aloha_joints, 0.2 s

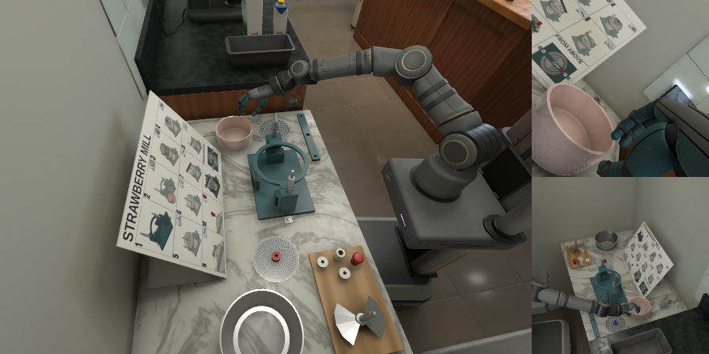R joints 65 64 55 68 8 22 -68, 645 -255 83, 40 7 -91, 90 16 41, 27, tips 13 20 104, 18 59 105, 4 60 105. Torso joints 454. Base. Camera 600 461 666, -2 -60 -80, -100 0 3
[1.134, 1.120, 0.952, 1.191, 0.136, 0.386, -1.181, 0.34, 0.013, 0.020, 0.104, 0.018, 0.059, 0.105, 0.004, 0.060, 0.105, 0.454, 0.000, 0.000, 0.000]

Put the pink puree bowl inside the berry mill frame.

[1.180, 1.057, 0.983, 1.360, 0.151, 0.286, -1.172, 0.36, 0.013, 0.018, 0.104, 0.018, 0.060, 0.105, 0.004, 0.060, 0.105, 0.454, 0.000, 0.000, 0.000]
